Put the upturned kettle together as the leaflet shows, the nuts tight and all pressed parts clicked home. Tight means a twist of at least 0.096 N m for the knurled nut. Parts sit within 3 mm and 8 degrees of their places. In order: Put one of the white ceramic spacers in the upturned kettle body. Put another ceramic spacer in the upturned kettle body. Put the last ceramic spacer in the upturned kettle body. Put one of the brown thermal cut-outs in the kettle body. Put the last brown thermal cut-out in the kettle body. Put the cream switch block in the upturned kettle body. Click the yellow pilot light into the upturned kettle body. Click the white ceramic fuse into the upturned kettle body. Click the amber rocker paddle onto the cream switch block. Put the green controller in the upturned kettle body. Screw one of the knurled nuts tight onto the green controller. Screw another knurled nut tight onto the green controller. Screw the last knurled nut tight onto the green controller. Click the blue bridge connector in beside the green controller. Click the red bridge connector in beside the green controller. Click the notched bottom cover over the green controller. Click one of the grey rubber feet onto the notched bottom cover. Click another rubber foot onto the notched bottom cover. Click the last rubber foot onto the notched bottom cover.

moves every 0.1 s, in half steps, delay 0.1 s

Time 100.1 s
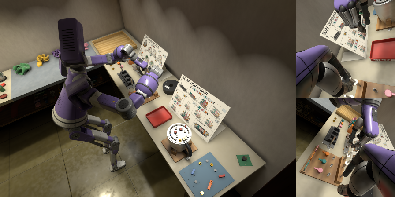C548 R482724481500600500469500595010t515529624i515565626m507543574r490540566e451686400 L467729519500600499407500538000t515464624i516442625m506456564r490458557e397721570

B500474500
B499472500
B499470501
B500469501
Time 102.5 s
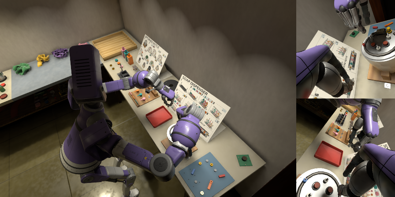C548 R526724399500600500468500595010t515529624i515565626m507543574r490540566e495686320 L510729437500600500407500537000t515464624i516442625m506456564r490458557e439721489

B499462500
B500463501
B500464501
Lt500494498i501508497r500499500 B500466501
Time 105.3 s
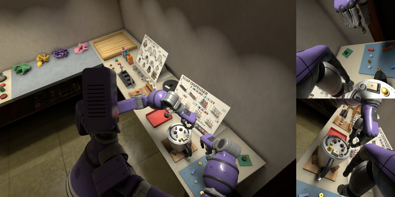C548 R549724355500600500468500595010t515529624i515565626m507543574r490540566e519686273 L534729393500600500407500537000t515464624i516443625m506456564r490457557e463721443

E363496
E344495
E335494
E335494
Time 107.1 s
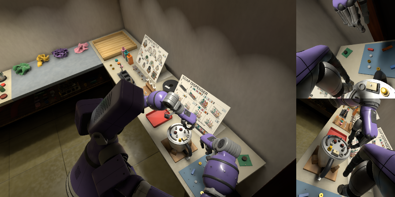C548 R549724355500600500468500595010t515529624i515565626m507543574r490540566e519686273 L534732392500600500407500537000t515464624i516443625m506456564r490457557e463722442

L504550488502498500500
L502534492
hold
hold
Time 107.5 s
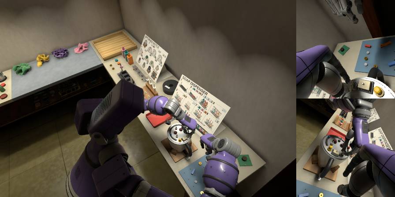C548 R549724355500600500468500595010t515529624i515565626m507543574r490540566e519686273 L534740390500600500407500536000t515464624i516443625m506456564r490457557e461727441

hold
L500506500498500500500t501491497i501508497m500499499r500500499
L500510502498500498500
L500512502t502490497
L500508500
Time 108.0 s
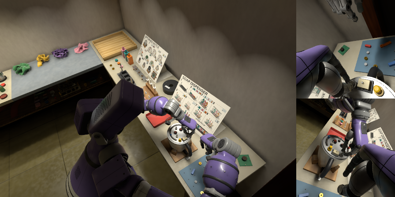C548 R549724355500600500468500595010t515529624i515565626m507543574r490540566e519686273 L534741390501600500407501536000t515464624i516443625m507455563r490457556e460728441

L500508498
L500508500
L500508500
L500508500
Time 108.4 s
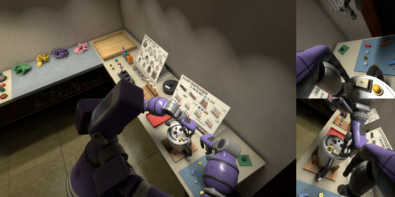C548 R549724355500600500468500595010t515529624i515565626m507543574r490540566e519686273 L534743390501600499407501536000t516464624i516443625m507455563r490457556e460729441

L500506500
L500506500
L500506500
hold
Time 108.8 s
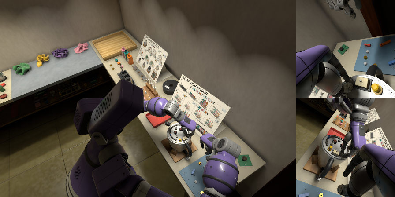C548 R549724355500600500468500595010t515529624i515565626m507543574r490540566e519686273 L534744390501600499407501536000t516464624i516443624m507455563r490457556e459729441

L500500500
L500496500
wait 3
Rt501499500i500501500 Lt501495499i501504499
Lt500501500i500501500
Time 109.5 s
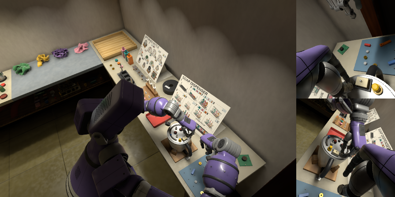C548 R549724355500600500468500595011t515528625i515566626m507543574r490540566e519686273 L534743390501600499407501536001t516465624i516442625m507455563r490457556e459729441

Rt500499500 Li500499500
Lt500501500i500499500
Lt500502500i499498500
Lt500502500i499497500
Lt500504500i499496500
Lt500504500m500502503r500501504
Li500497500m500501503r500502506
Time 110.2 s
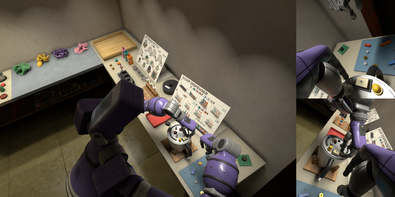C548 R549724355500600500468500595012t515528625i515566626m507543574r490540566e519686273 L534743390501600499407501536007t515469624i515438625m507455563r490457556e460729441

Lm500501507r500503507
R500506498500512500500 L498490502500502500500r500501505
R502518494500534500500 L496472506i500499500r500500504
R504528490500550500500 L486454524500508500500m500500502
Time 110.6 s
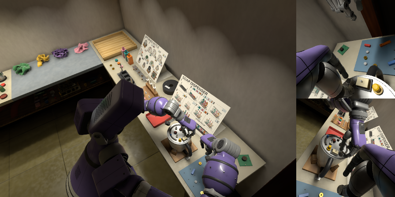C548 R549725355500600500474500596012t515528625i515566626m507543574r490540566e519686273 L534742391501600499407501536010t515471624i516436625m507456570r490460564e460729441

R506532488500556500500 L469446550500516500500m500500502
R506536488500556500500 L455452573500522502500m500500502
R506544486500558500500 L447460587500524502500m500500502
R508548482500558498500 L443472589500524500500m499500502
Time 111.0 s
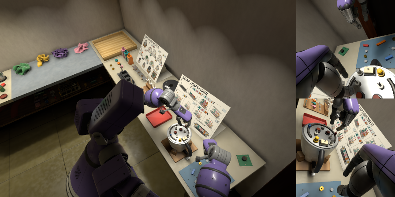C548 R551732352499600499513501599012t515528625i515566626m507543574r490540566e514688265 L527732402501600499412501547010t515471624i516435625m507457572r490459565e456724448

R508550482500558498500 L441480593500524500500
R508548484500556500500 L441486595500524502500m500500501
R506548484500556500500 L441488595500524502500
R508548484500556500500e496504496 L441488593500524502500
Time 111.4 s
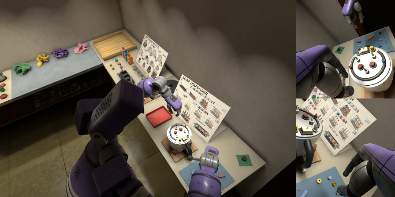C548 R552743349499600499552501585012t515528625i515566626m507543574r490540566e510691260 L515728421501600499421501562010t515471624i516435625m506457574r490459565e443723459

R508548484502558500500 L443486593500524502500
R510546484502558498500 L447488587502524502500
R508548482500558498500 L455492575502524502500
R508548484500556498500 L469494550500518502500
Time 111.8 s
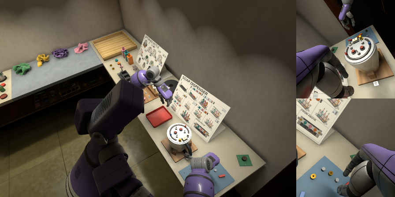C548 R554753345500600500582500557012t515528625i515566626m507543574r490540566e510692260 L503725439501600500433500574010t515471624i516435625m507457574r490459565e431720466

R508548484500556500500 L486496524
R508550484500558500500
R510548482500558500500e525514534
R508548484500558500500e527514538 L500502498500500500500
